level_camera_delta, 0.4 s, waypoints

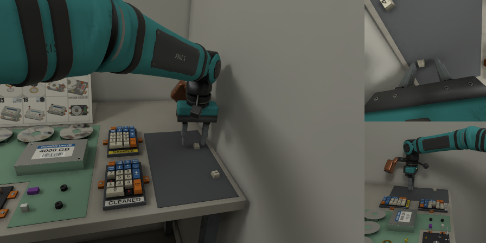R 59 355 589, 0 100 0, -99 0 -11, 47. Camera 379, 3 45 89, 100 -7 0

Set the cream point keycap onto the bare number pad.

R500510500
